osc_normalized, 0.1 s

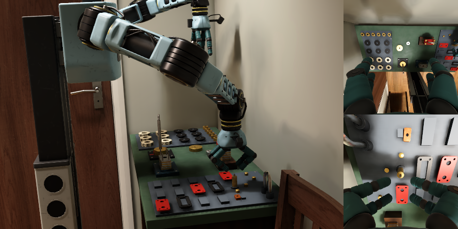R 436 -197 855, 1 0 -100, -100 0 -1, 32, tips 19 -24 109, 19 24 109, -19 24 109, -19 -24 109. L 441 215 1193, 0 0 -100, 0 -100 0, 112, tips 19 66 131, 19 -66 131, -19 -66 131, -19 66 131. Base. Camera 99 -1387 1305, 13 97 -21, 99 -14 -5

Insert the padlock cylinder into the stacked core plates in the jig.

[0.000, 0.002, -0.010, 0.000, 0.000, 0.000, 0.53, 0.000, 0.032, 0.000, 0.000, -0.032, 0.001, 0.000, -0.029, 0.001, 0.000, 0.032, 0.001, 0.000, 0.000, 0.000, 0.000, 0.000, 0.000, -1.00, 0.000, 0.000, 0.000, 0.000, 0.000, 0.000, 0.000, 0.000, 0.000, 0.000, 0.000, 0.000, 0.000, 0.000, 0.000]
